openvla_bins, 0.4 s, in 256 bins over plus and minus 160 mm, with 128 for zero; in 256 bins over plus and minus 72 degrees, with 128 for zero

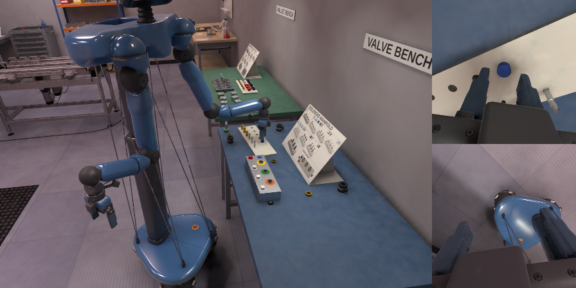R -453 307 1155, 3 85 52, -88 -23 42, 94. L 295 -52 1805, 3 86 52, -37 49 -79, 40. Base. Camera 959, -3 -86 -52

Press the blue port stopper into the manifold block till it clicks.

128 128 128 128 128 128 255 129 144 138 128 128 128 107 128 128 128
